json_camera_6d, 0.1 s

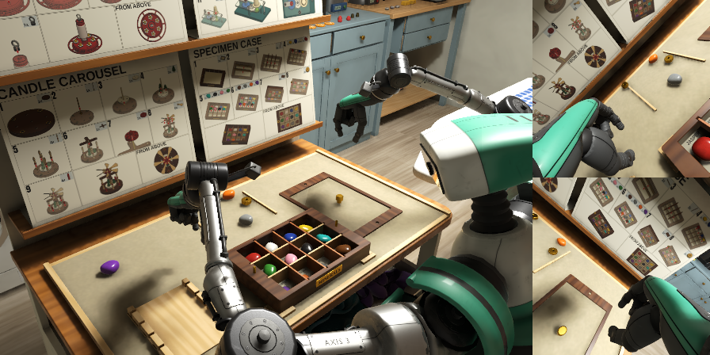R 215 -112 1243, -3 86 51, -72 -37 59, 19, tips 15 23 124, 15 71 125, 6 43 74, -9 40 66, -21 39 59. L -142 115 1007, 0 86 51, 48 45 -75, 22, tips 15 -21 124, 15 -72 125, 6 -43 74, -10 -40 66, -21 -39 60. Base. Camera 709, 1 -86 -50
{"right": {"position": [0.215, -0.112, 1.243], "rotation": [-0.694, 0.348, -0.630, -0.719, -0.368, 0.590], "gripper": 0.019, "thumb": [0.015, 0.023, 0.124], "index": [0.015, 0.071, 0.125], "middle": [0.006, 0.043, 0.074], "ring": [-0.009, 0.040, 0.066], "little": [-0.021, 0.039, 0.059]}, "left": {"position": [-0.142, 0.115, 1.007], "rotation": [0.876, -0.242, 0.416, 0.481, 0.447, -0.754], "gripper": 0.022, "thumb": [0.015, -0.021, 0.124], "index": [0.015, -0.072, 0.125], "middle": [0.006, -0.043, 0.074], "ring": [-0.010, -0.040, 0.066], "little": [-0.021, -0.039, 0.060]}, "base": [0.000, 0.000, 0.000]}

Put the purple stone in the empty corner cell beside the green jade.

{"right": {"position": [0.215, -0.112, 1.243], "rotation": [-0.695, 0.348, -0.630, -0.719, -0.368, 0.590], "gripper": 0.019, "thumb": [0.015, 0.023, 0.124], "index": [0.015, 0.071, 0.125], "middle": [0.006, 0.043, 0.074], "ring": [-0.009, 0.040, 0.065], "little": [-0.021, 0.039, 0.059]}, "left": {"position": [-0.200, 0.116, 1.002], "rotation": [0.821, -0.281, 0.497, 0.570, 0.424, -0.704], "gripper": 0.022, "thumb": [0.015, -0.021, 0.124], "index": [0.015, -0.072, 0.125], "middle": [0.006, -0.043, 0.074], "ring": [-0.010, -0.041, 0.065], "little": [-0.021, -0.039, 0.060]}, "base": [0.000, 0.000, 0.000]}
